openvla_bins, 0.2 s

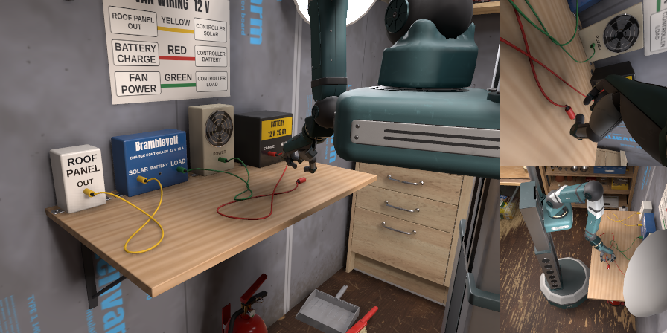R 146 10 994, 27 75 60, -73 -24 64, 13, tips 18 27 107, 17 67 108, 6 43 74. Base. Camera 322, 1 -96 -27

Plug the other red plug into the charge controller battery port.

129 135 136 128 129 128 35 128 128 128 128 128 128 128 128 128 128 128 128
